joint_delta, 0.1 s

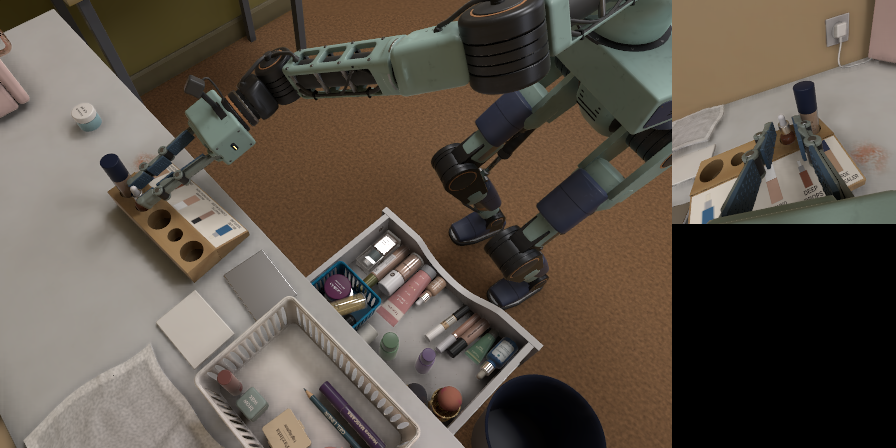R joints -22 86 -60 80 -16 -60 -113, 845 -68 292, 93 19 -31, 20 -98 0, 29. Torso joints 300. Base. Camera 717 458 921, -17 -47 -86, -92 38 -3

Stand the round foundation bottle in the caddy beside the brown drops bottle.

R498498499505499497500501 B500500500
